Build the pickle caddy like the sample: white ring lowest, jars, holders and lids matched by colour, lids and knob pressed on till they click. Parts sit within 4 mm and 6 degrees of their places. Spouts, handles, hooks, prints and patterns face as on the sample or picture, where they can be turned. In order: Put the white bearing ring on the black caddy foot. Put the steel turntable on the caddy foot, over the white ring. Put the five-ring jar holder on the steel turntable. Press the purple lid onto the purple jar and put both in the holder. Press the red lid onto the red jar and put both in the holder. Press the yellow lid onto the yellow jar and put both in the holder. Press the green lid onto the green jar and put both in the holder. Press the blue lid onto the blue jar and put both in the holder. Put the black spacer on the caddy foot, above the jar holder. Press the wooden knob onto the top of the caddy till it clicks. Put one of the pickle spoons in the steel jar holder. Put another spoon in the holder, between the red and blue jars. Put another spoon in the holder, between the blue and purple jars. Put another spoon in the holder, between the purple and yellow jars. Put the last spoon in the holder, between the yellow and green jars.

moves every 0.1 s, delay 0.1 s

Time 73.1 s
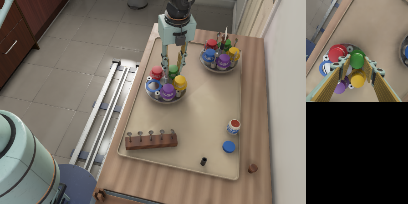C555 R525690432500600500597500524044e469508397

R500500500500500500510
hold
hold
hold
hold
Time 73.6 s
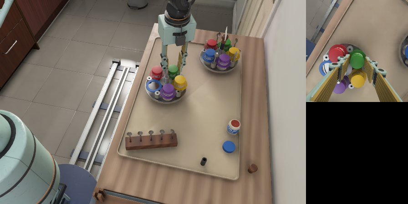C555 R525690432500600500597500524049e469507397

hold
R500499500
R500494500
R500487500
R500476500
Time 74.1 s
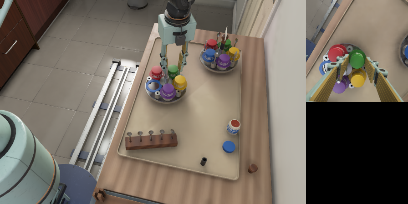C555 R525689432500600500597500524054e468507396

R502468498
R510471492500502501500
R520480485500504501500
R531491475500509501500
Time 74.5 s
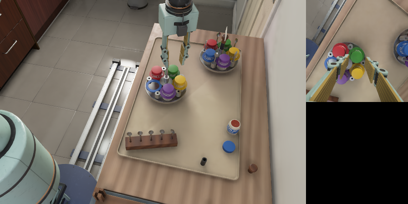C555 R527677431501600500597499523054e463501392

R537496468500514500500
R540502462500521500500
R538506460500527500500
R536507458499530499500
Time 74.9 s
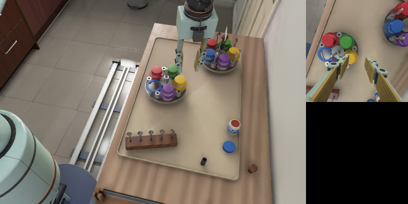C555 R541675419499600501600501504054e470503383

R534509456499531499500
R532510456499531499500
R530511454499532499500
R528511453499532498500
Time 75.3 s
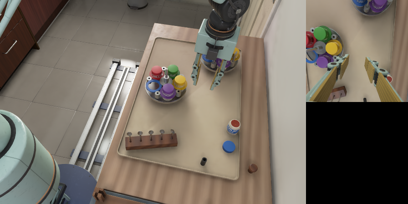C555 R555678400499600501591502460054e480508373

R526511452498531498500
R524511451498531499500
R522512451499530499500
R519513449499528499500
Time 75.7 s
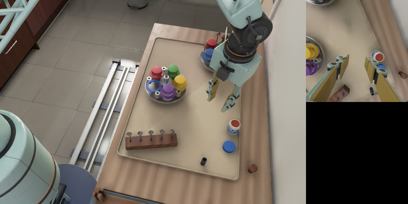C555 R566683380499600501564501423054e488512362

R516512449499524499500
R514512452499517499500
R510512457498510499500
R506510470498505499500
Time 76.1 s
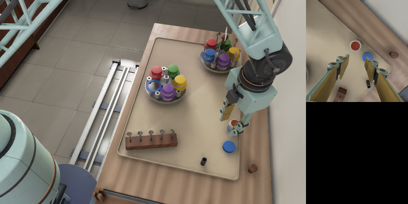C555 R574688359499600502533502406054e495517349

R502509483
R500505493
hold
hold
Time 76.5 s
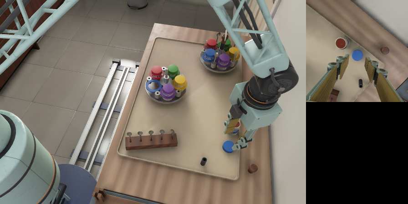C555 R575692350499600501528501404054e497519344

hold
R500508500
R500516500
R500528501
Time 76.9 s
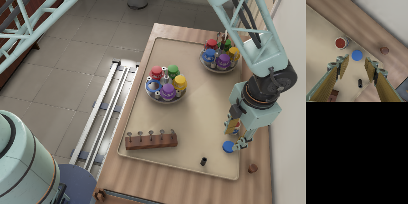C555 R575692350500600500529500404054e497520344

R500533501
R500529500
R500519500
R500507500
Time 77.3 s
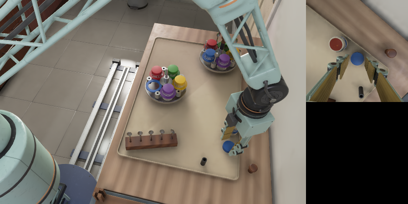C555 R575705350499600500529500404054e503527345

R500503500
hold
R500499500500500499481
hold
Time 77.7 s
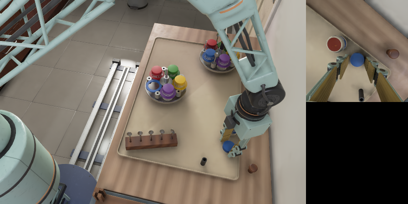C555 R575707350500600500529500404054e504528345

hold
hold
hold
hold
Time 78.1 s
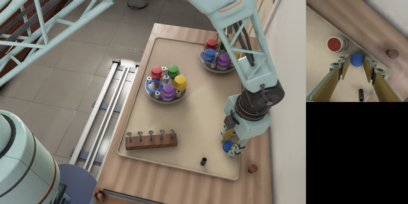C555 R575707350500600500529500404045e504528345

hold
hold
R500494500
R500486500
R500472502
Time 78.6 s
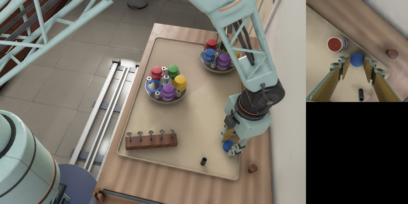C555 R575705350500600500529500404044e503527345

R502464506
R505462515500500501500
R508470524
R511484533
